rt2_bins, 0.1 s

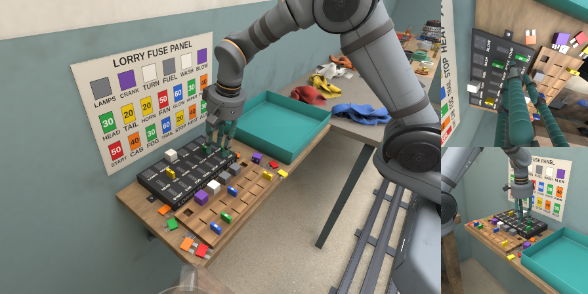R 649 60 80, 13 1 -99, -48 -88 -7, 41. Base. Camera 265 519 542, 50 -62 -61, -76 -65 3

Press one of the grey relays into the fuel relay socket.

0 114 128 128 128 118 128 170 128 128 128
